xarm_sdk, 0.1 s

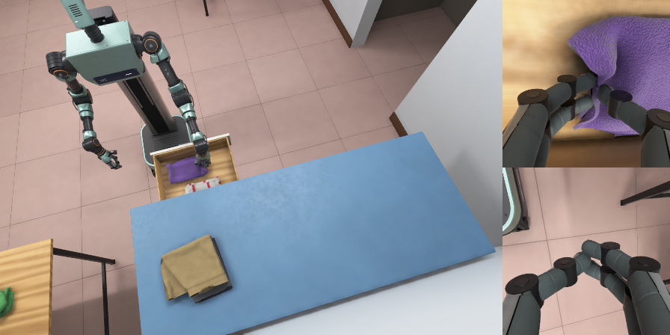R 384 -241 669, 25 23 -94, 97 -7 24, 0, tips 0 -4 142, 12 4 146, -12 4 147. L 552 309 697, 0 -10 -99, -2 -99 10, 1, tips 0 19 144, 12 1 145, -12 1 145. Base. Camera 1357 450 2301, -40 8 -91, 27 96 -4
right.set_servo_cartesian([384.2, -240.6, 668.7, 165.7, -13.9, 89.2])
right.set_gripper_position(0)
right.move_thumb(0.0, -4.1, 141.6)
right.move_index(11.5, 3.9, 146.0)
right.move_middle(-11.5, 3.8, 146.8)
left.set_servo_cartesian([551.7, 309.1, 697.2, 174.3, 0.2, -1.2])
left.set_gripper_position(6)
left.move_thumb(0.0, 18.5, 144.3)
left.move_index(11.5, 0.6, 145.2)
left.move_middle(-11.5, 0.5, 144.7)
base.move(0.0, 0.0, 0.0)

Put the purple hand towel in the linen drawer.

right.set_servo_cartesian([384.2, -240.7, 668.5, 165.6, -13.9, 89.2])
right.move_thumb(0.0, -6.9, 143.1)
right.move_index(11.5, 4.7, 146.6)
right.move_middle(-11.5, 4.4, 147.2)
left.set_servo_cartesian([551.4, 304.0, 712.1, 173.1, 0.2, -1.2])
left.set_gripper_position(0)
left.move_thumb(0.0, -6.9, 131.6)
left.move_index(11.5, 19.1, 134.6)
left.move_middle(-11.5, 17.3, 134.8)
